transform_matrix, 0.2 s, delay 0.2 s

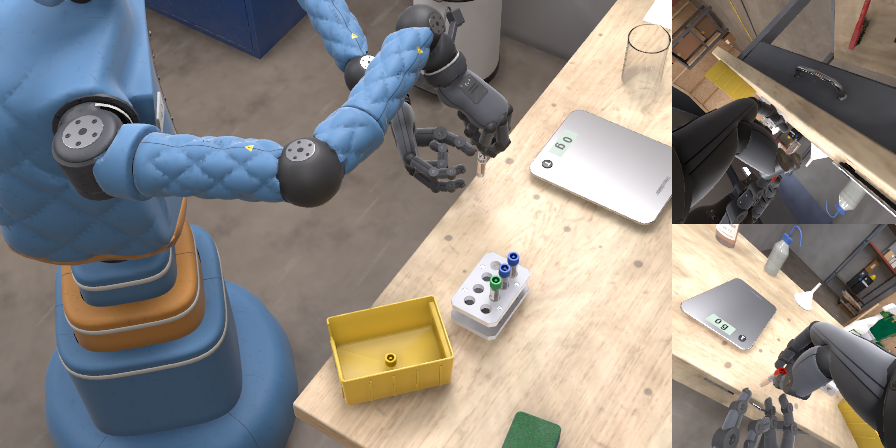R 646 -235 113, 0 0 -100, 70 -72 0, 7, tips 16 32 123, 24 56 125, 6 56 124, -14 43 56. L 618 -214 48, 88 -48 -3, 46 82 33, 17, tips 23 -24 123, 27 -80 121, 6 -35 66, -15 -72 122. Camera 315 -1375 1409, 5 62 -78, 98 -17 -7
right matrix: 0.717 0.697 0.003 0.646 0.697 -0.717 -0.001 -0.235 0.002 0.003 -1.000 0.113; gripper: 0.007; thumb: 0.016 0.032 0.123; index: 0.024 0.056 0.125; middle: 0.006 0.056 0.124; ring: -0.014 0.043 0.056
left matrix: 0.131 0.462 0.877 0.618 0.305 0.823 -0.479 -0.214 -0.943 0.331 -0.033 0.048; gripper: 0.017; thumb: 0.023 -0.024 0.123; index: 0.027 -0.080 0.121; middle: 0.006 -0.035 0.066; ring: -0.015 -0.072 0.122

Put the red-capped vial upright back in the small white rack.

right matrix: 0.717 0.697 0.002 0.643 0.697 -0.717 -0.001 -0.250 0.001 0.002 -1.000 0.181; gripper: 0.000; thumb: 0.019 0.051 0.116; index: 0.023 0.045 0.120; middle: 0.006 0.048 0.121; ring: -0.013 0.043 0.056
left matrix: 0.132 0.462 0.877 0.572 0.305 0.823 -0.479 -0.188 -0.943 0.331 -0.032 0.070; gripper: 0.019; thumb: 0.023 -0.022 0.124; middle: 0.006 -0.035 0.067; ring: -0.015 -0.073 0.122
